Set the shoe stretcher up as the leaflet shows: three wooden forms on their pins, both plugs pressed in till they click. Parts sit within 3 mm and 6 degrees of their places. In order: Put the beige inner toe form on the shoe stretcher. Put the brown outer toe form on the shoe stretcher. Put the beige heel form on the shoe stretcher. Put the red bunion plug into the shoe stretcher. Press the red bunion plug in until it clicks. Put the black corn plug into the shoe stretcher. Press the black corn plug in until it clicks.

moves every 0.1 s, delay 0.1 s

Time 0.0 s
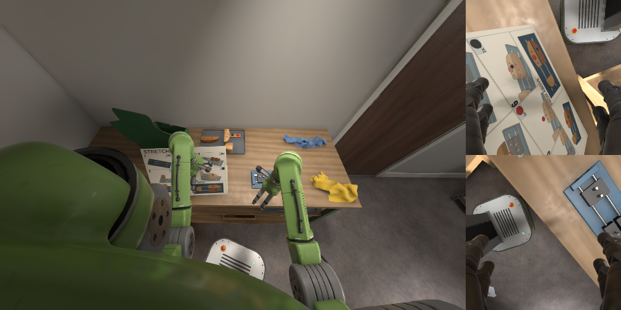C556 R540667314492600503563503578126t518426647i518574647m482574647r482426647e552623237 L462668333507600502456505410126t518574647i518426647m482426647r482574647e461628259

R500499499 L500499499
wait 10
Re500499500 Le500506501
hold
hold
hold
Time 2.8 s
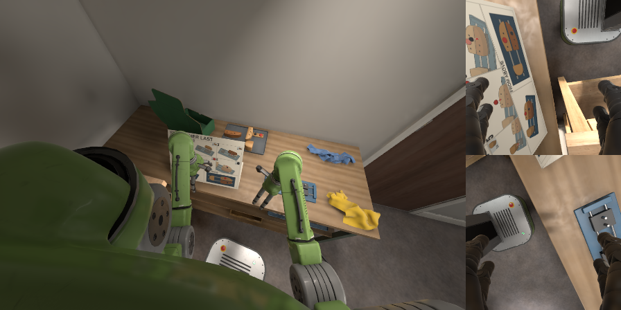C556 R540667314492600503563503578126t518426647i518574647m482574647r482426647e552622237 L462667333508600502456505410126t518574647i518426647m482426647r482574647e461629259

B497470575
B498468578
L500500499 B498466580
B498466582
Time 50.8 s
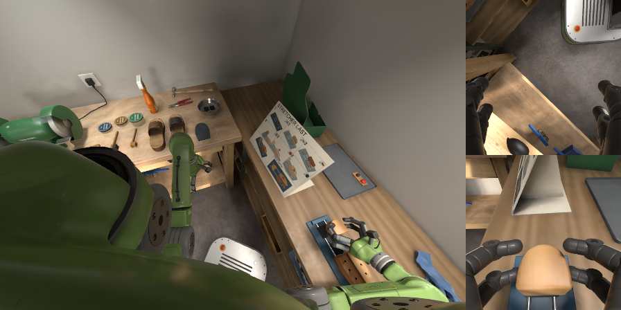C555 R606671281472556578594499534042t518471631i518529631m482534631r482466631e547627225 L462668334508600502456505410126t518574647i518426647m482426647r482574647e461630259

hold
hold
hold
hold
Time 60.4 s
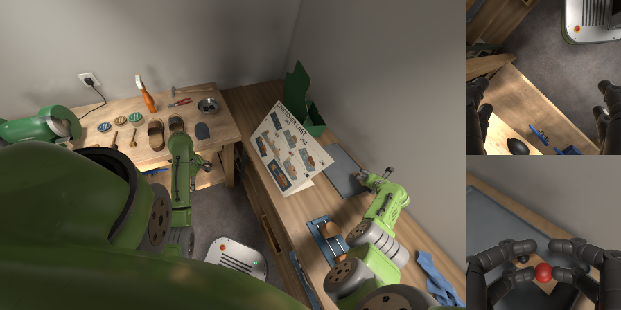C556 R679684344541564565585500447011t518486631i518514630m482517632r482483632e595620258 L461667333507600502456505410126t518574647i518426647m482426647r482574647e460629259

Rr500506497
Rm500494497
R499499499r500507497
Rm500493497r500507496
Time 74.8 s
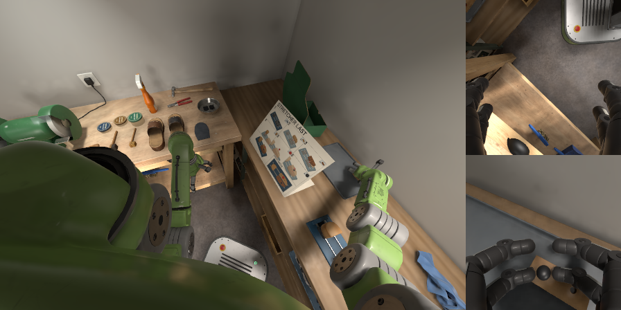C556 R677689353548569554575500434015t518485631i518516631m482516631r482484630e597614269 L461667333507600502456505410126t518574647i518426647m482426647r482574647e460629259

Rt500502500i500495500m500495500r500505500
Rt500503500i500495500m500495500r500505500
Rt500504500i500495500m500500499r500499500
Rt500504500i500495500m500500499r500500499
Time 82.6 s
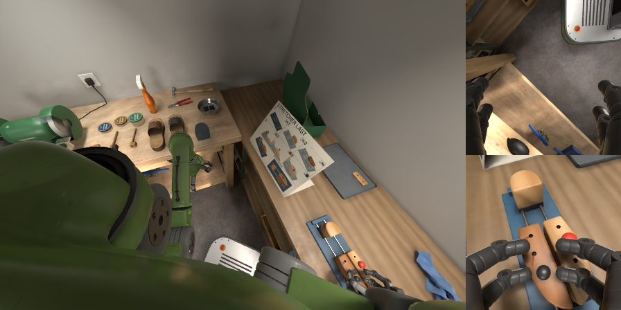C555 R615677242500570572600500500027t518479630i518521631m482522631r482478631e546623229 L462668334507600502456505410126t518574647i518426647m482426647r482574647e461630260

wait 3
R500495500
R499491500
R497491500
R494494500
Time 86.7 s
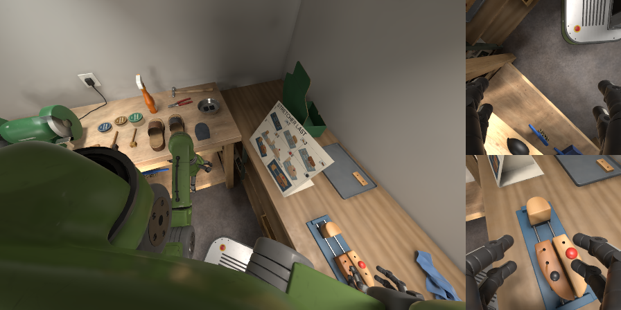C555 R610659242500570572600500500070t518457645i518543645m482543645r482457645e542616231 L462668334507600502456505410126t518574647i518426647m482426647r482574647e461631260

hold
hold
hold
hold
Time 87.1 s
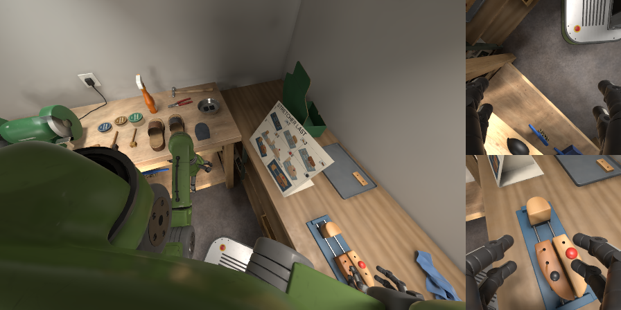C555 R610659242500570572600500500070t518457645i518543645m482543645r482457645e542616231 L462668334507600502456505410126t518574647i518426647m482426647r482574647e461631260

done
